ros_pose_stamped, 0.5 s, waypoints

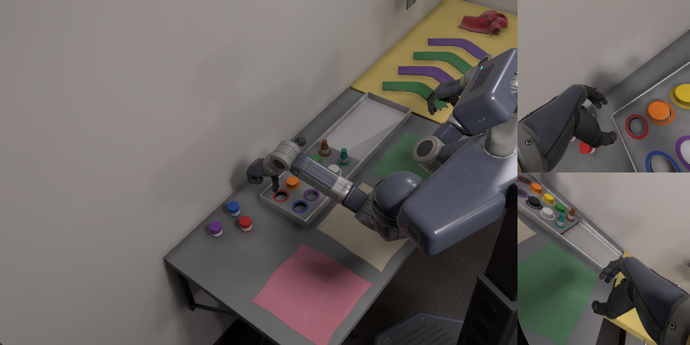R 475 -294 980, 0 0 -100, 92 40 0, 46, tips 15 16 124, 24 77 125, 7 77 125, -10 40 66, -22 39 59. L 596 306 899, 0 0 -100, -94 -33 0, 57, tips 15 -11 124, 24 -83 125, 6 -83 126, -10 -40 66, -21 -39 60. Base. Camera -513 774 2207, 64 -26 -72, -47 -87 -11
right_pose: {position: {x: 0.4751, y: -0.2937, z: 0.9802}, orientation: {x: 0.549, y: 0.836, z: 0.001, w: 0.002}}
right_gripper: {position: 0.0461}
right_thumb: {thumb_x: 0.0152, thumb_y: 0.0163, thumb_z: 0.1243}
right_index: {index_x: 0.0239, index_y: 0.0775, index_z: 0.1250}
right_middle: {middle_x: 0.0067, middle_y: 0.0773, middle_z: 0.1249}
right_ring: {ring_x: -0.0100, ring_y: 0.0404, ring_z: 0.0660}
right_little: {little_x: -0.0218, little_y: 0.0389, little_z: 0.0591}
left_pose: {position: {x: 0.5958, y: 0.3064, z: 0.8987}, orientation: {x: 0.815, y: -0.580, z: -0.002, w: 0.001}}
left_gripper: {position: 0.0575}
left_thumb: {thumb_x: 0.0149, thumb_y: -0.0108, thumb_z: 0.1245}
left_index: {index_x: 0.0241, index_y: -0.0834, index_z: 0.1253}
left_middle: {middle_x: 0.0060, middle_y: -0.0831, middle_z: 0.1256}
left_ring: {ring_x: -0.0098, ring_y: -0.0400, ring_z: 0.0661}
left_little: {little_x: -0.0214, little_y: -0.0389, little_z: 0.0596}
base: {forward: 0.0000, left: 0.0000, turn_left: 0.000}

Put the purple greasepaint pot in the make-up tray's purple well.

right_pose: {position: {x: 0.4751, y: -0.2931, z: 0.9804}, orientation: {x: 0.549, y: 0.836, z: 0.001, w: 0.002}}
right_gripper: {position: 0.0466}
right_thumb: {thumb_x: 0.0154, thumb_y: 0.0158, thumb_z: 0.1243}
right_index: {index_x: 0.0239, index_y: 0.0775, index_z: 0.1249}
right_ring: {ring_x: -0.0100, ring_y: 0.0405, ring_z: 0.0661}
right_little: {little_x: -0.0213, little_y: 0.0389, little_z: 0.0584}
left_pose: {position: {x: 0.5775, y: 0.5054, z: 0.8833}, orientation: {x: 0.852, y: -0.523, z: -0.002, w: 0.004}}
left_gripper: {position: 0.0578}
left_thumb: {thumb_x: 0.0149, thumb_y: -0.0106, thumb_z: 0.1245}
left_index: {index_x: 0.0241, index_y: -0.0836, index_z: 0.1253}
left_middle: {middle_x: 0.0060, middle_y: -0.0833, middle_z: 0.1256}
left_ring: {ring_x: -0.0098, ring_y: -0.0400, ring_z: 0.0658}
left_little: {little_x: -0.0210, little_y: -0.0394, little_z: 0.0593}
base: {forward: 0.0000, left: -0.0001, turn_left: 0.000}
